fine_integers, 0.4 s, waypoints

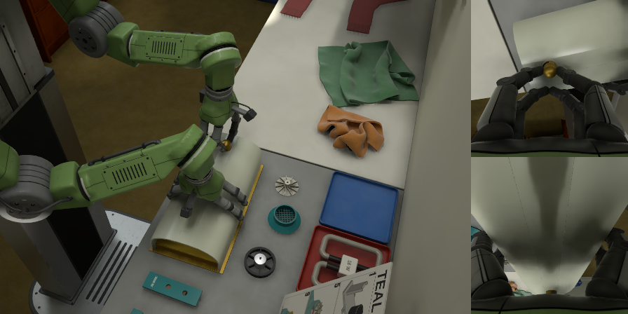R 364 30 825, 0 24 -97, -100 -1 0, 126, tips 19 -85 139, 18 84 139, -18 82 141, -18 -83 140. L 343 165 886, 0 -1 -100, -21 -98 1, 16, tips 19 16 146, 18 -16 146, -18 -6 143, -18 7 143. Base. Camera 612 -515 1704, -20 60 -77, 94 34 2
36416,3025,82515,-21062,20806,2504,12610,1870,-8524,13872,1842,8383,13917,-1842,8232,14094,-1842,-8316,14044,34304,16535,88562,31154,-3356,30,1611,1870,1628,14649,1842,-1584,14646,-1842,-645,14313,-1842,671,14299,0,0,0

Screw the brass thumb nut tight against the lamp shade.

36408,3023,82387,-21054,20834,2494,12610,1904,-5938,14688,1842,3781,14919,-1742,1336,14591,-1842,-720,14345,34300,16416,88559,31263,-2174,16,1454,1869,1636,14650,1842,-1595,14647,-1842,-650,14313,-1842,676,14299,-13,15,0
